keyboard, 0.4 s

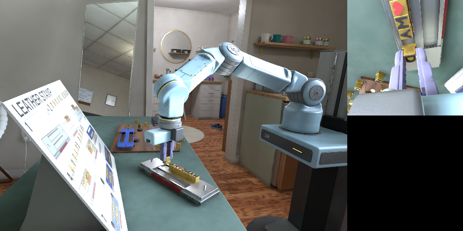R -5 258 620, 0 100 1, -72 0 -69, 15. Base. Camera 312, 1 21 98, 100 -4 0

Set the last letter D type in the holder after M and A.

> d2 f4 s1 x15
